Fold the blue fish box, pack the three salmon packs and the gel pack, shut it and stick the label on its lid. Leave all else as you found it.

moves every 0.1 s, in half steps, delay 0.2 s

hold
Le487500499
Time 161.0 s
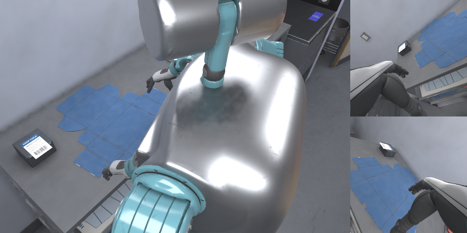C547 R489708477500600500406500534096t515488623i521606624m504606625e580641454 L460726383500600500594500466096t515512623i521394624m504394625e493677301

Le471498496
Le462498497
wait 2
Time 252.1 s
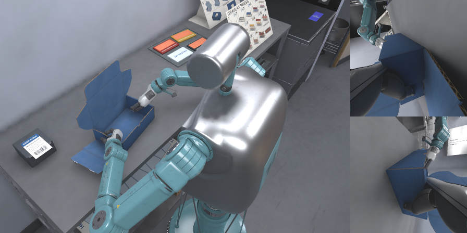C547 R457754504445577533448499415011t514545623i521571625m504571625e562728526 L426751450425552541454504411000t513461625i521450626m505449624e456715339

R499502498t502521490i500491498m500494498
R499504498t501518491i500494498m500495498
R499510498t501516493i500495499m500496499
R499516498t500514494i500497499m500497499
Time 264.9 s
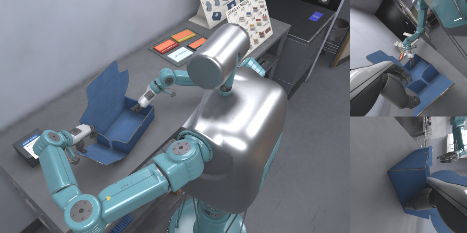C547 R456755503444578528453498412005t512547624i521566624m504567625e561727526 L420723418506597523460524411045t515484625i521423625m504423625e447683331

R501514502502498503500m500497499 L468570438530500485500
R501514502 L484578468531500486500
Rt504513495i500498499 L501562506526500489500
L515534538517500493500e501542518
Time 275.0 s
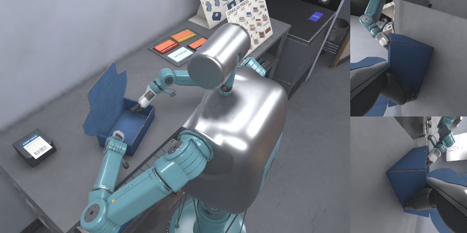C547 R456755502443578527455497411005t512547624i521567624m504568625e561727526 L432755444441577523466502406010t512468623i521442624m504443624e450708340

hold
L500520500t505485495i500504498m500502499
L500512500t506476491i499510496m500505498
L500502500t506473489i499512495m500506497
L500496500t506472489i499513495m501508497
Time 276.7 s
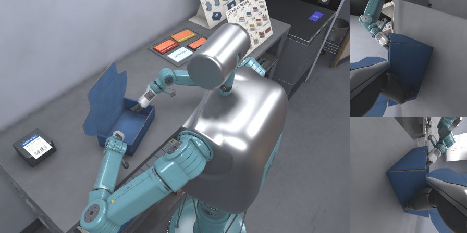C547 R456755502443578526455497411005t512547624i521566624m504568625e561727526 L432755444440577523466502406005t512466623i521446623m505445623e450709340

L503528501i500501500
L500530500t505488497
L500530500m501500500
Li499500500
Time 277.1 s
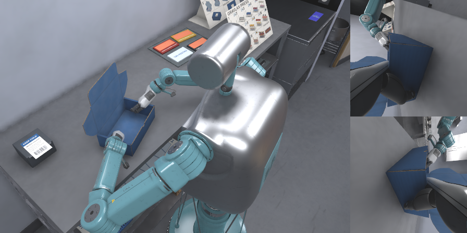C547 R456755502443578526455497411005t511547624i521566624m504568625e561727526 L432755444441578523466502406006t511467623i521446623m504445623e450709340

hold
hold
L499530498
L499534498i501500500
L499536498
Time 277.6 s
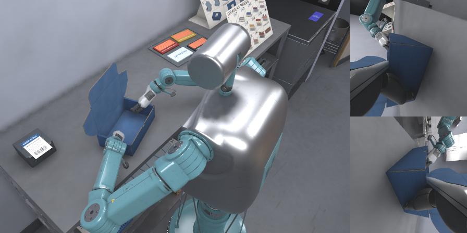C547 R456755502443578526455497411005t511547624i521566624m504568625e561727526 L432756445442578523466502406007t511468624i520446623m505445623e450709341

L499540498
L499542498
L499544498
R497502502500500500500 L497502502500500500500
hold
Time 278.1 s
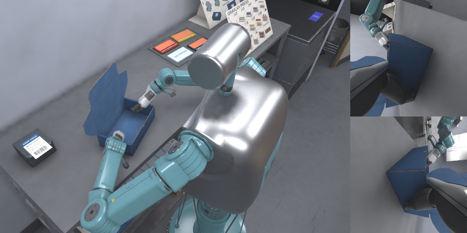C547 R457755502443578527455497411005t511547624i521566624m504568625e561727526 L432756445443579523466502406007t511468624i521446623m505445623e450709341

Lt505487496i500502499m500501500
Lt502488497m500502500
hold
E494499
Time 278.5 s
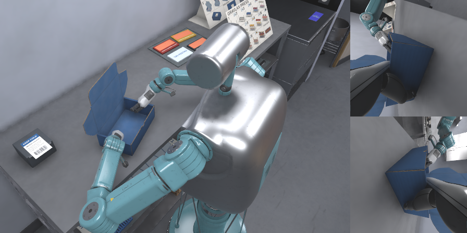C547 R456755502443578526455497411005t512546624i521566624m504567625e561727527 L432756445444580521467502406006t514466624i521445623m505445624e449708341

Lt501488496 E471498
E440497
Lt500488496 E412497
Li499502500 E401496
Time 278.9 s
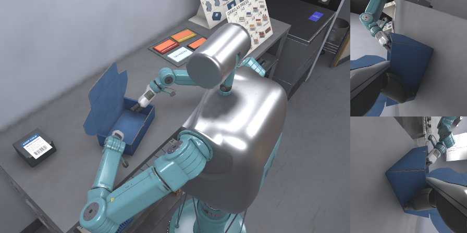C547 R456755503443578526455497411005t512546624i521566624m504567625e561727527 L432756445443580522467502406006t514466624i521446623m505445624e450708341

E409496
E437497
Lt500488496i500502499
Lm500502499
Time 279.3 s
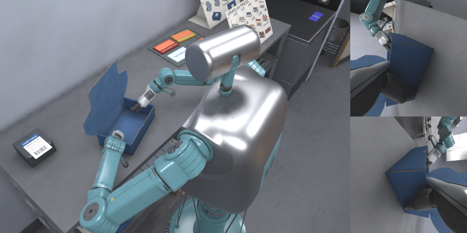C547 R456755503443578526455497411005t512546624i521566624m504567625e561727527 L432756445443580522467502406006t513466624i520446623m505445624e450708341

Lt499488496
hold
hold
hold
R499502497502496501500t502512496m500495498 L500502500503500506500t499489497
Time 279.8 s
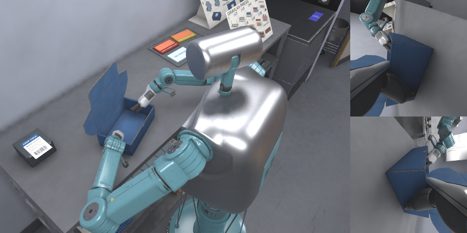C547 R456755503443578526455497411005t512546624i521566624m504567625e561727527 L432756445444580522467502406006t513466624i521446623m505445624e450708341

R500500496501492503500t501505499i500499500m500498499 L499498497t499495499i500501500m500501500
R498500495501492503500t501500500i500501500m500501500 L500496496504500509500t500501500i500499500m500499500
R498500495503492504500t500499500m500502500 L499496497504498509500
R500498496503490504500i500503500m500503500 L497496496504498509500t500502500i500498500m500498500
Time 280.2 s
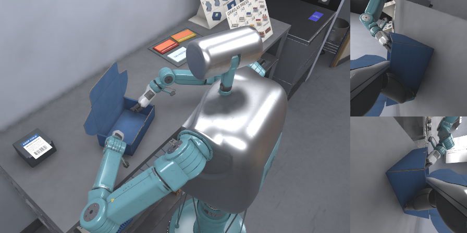C547 R456754502441577525458497409007t511544625i521565624m504566625e561726527 L432755444442579522467502405006t513467624i521445623m505445624e450708341

R499494497501490503500t499498499i500503500m500503500 L497490496i500497500m500497500
R501478498499494497500t499497498i500505500m500504500 L500478496502500501500t500503499i500496500m500496500
R503456499497498489500t502489498i500511501m500509501 L502462496498500495500t501510499i500488501m500488500
R504428500493502483500t503477497i500516501m500514500 L504440497494500486500t501514500i500482502m500483501
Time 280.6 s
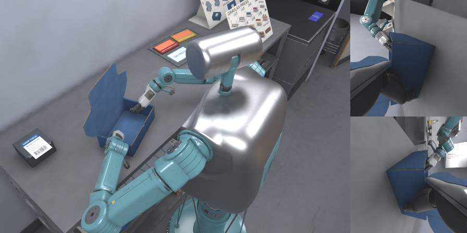C547 R456753501439576522464498407012t511542625i521568624m504570625e560726528 L431753444438575523468503405011t513469624i521443623m505443624e451709339

R508412502489506478500t503477500i500516501m500513500 L506424494493500480500t501512501m500485501
R518418512485524481500i500509500m500507500 L510418478494500477500t501507501i500491501m500490501
R528436524483542486500i500502500m500501500 L514422457497498471500i500496500
R533458531480554491500t501498501i500498500m500498500 L520440433500498470500
